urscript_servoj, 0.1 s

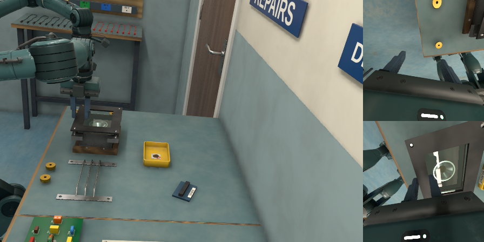R joints 105 19 -105 103 -78 77 3, 406 -24 92, -1 0 -100, 98 -21 -1, 27. L joints 111 52 -106 112 102 -85 -154, 420 212 128, 0 -1 -100, -54 -84 1, 88. Torso joints 314. Base. Camera 358 -1065 623, 31 84 -45, 95 -28 13
servoj([1.8352, 0.3282, -1.8359, 1.7957, -1.3550, 1.3482, 0.0486]) # right
rq_move(192) # right
servoj([1.9310, 0.9003, -1.8569, 1.9635, 1.7785, -1.4766, -2.6890]) # left
rq_move(52) # left
set_torso([0.314])
set_base([0.000, 0.000, 0.0000])

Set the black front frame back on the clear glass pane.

servoj([1.8324, 0.3273, -1.8391, 1.7979, -1.3621, 1.3442, 0.0524]) # right
rq_move(215) # right
set_base([0.000, 0.000, 0.0002])
